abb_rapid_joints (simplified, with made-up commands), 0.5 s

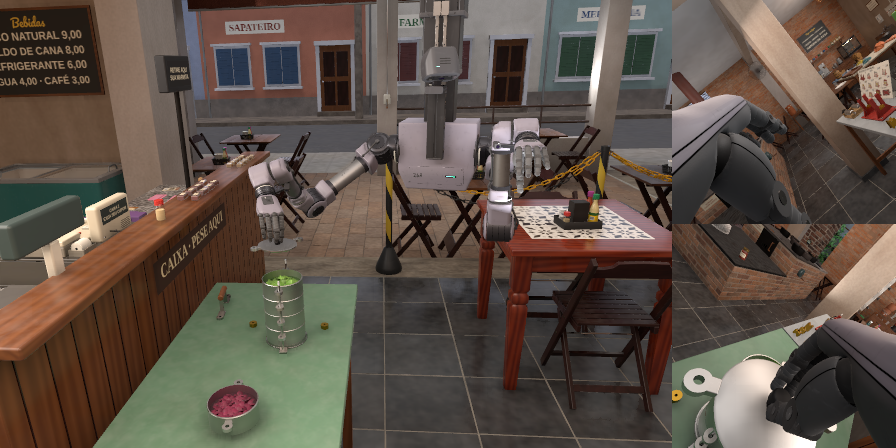R joints 38 41 94 68 -89 -26, 590 -415 1085, 14 11 -98, 77 61 17, 13, tips 15 31 124, 21 59 127, 5 61 125, -11 52 122, -29 54 110. L joints 52 3 126 0 -106 0, 566 291 1299, 57 5 -82, -82 -2 -57, 96, tips 15 12 123, 26 -105 124, 5 -106 125, -16 -106 122, -40 -102 103. Torso joints 459. Base. Camera 1883 248 1601, -89 -32 -31, -33 94 -3
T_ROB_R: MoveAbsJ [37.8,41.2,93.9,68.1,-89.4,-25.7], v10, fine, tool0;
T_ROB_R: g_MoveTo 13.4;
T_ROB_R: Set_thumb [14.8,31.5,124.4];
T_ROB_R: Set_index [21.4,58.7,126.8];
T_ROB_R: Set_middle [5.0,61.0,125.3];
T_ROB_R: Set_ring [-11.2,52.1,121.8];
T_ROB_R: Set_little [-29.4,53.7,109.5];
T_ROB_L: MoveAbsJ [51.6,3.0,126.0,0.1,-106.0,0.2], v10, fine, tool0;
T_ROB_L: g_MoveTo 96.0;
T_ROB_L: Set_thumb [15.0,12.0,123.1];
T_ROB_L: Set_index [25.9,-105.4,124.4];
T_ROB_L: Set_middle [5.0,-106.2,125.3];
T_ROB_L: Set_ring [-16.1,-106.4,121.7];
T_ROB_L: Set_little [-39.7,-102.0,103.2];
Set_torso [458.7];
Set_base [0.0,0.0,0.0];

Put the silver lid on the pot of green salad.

T_ROB_R: MoveAbsJ [34.9,34.1,101.7,45.2,-87.5,-4.8], v200, fine, tool0;
T_ROB_R: g_MoveTo 0.0;
T_ROB_R: Set_thumb [20.2,66.4,108.5];
T_ROB_R: Set_index [19.4,33.7,115.7];
T_ROB_R: Set_middle [5.0,49.6,120.2];
T_ROB_R: Set_ring [-10.9,52.1,121.8];
T_ROB_R: Set_little [-29.1,53.7,109.5];
T_ROB_L: MoveAbsJ [51.6,2.9,125.9,0.1,-106.1,0.1], v10, fine, tool0;
Set_base [0.1,0.0,0.0];
